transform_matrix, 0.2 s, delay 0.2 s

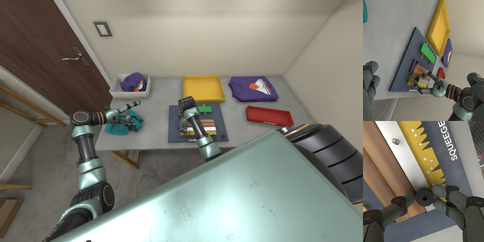R 455 -216 859, 0 0 -100, -69 73 0, 25, tips 0 -21 145, 12 21 146, -12 21 146. L 577 39 1008, 17 -85 -50, 10 -49 86, 126, tips 0 75 145, 12 -74 147, -12 -74 147. Base. Camera 117 -29 1554, 48 -23 -85, -42 -91 0
right matrix: -0.728 -0.686 0.001 0.455 -0.686 0.728 0.001 -0.216 -0.001 0.000 -1.000 0.859; gripper: 0.025; thumb: 0.000 -0.021 0.145; index: 0.012 0.021 0.146; middle: -0.012 0.021 0.146
left matrix: 0.981 0.098 0.168 0.577 0.195 -0.493 -0.848 0.039 0.000 0.864 -0.503 1.008; gripper: 0.126; thumb: 0.000 0.075 0.145; index: 0.012 -0.074 0.147; middle: -0.012 -0.074 0.147
base: 0.000 0.000 0.000

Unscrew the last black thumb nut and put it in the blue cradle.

right matrix: -0.985 0.174 -0.001 0.454 0.174 0.985 -0.001 -0.216 0.000 -0.001 -1.000 0.859; gripper: 0.029; thumb: 0.000 -0.023 0.145; index: 0.012 0.022 0.146; middle: -0.012 0.022 0.146
left matrix: 0.981 0.097 0.169 0.577 0.195 -0.494 -0.847 0.039 0.002 0.864 -0.504 1.008
